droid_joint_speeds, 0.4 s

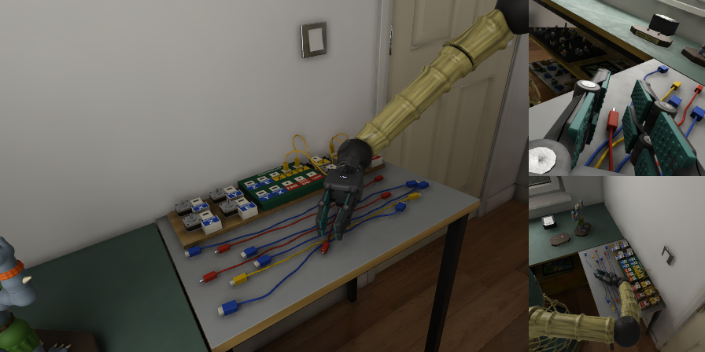R joints 97 37 48 105 8 -52 52, 569 14 772, -48 84 -25, 87 49 0, 26. Torso joints 551. Base. Camera 182 390 1174, 76 -46 -46, -56 -82 -11

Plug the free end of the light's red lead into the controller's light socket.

[-0.05, -0.05, 0.01, -0.04, 0.01, 0.02, -0.03, 0.77, 0.000, 0.000, 0.000, 0.000]
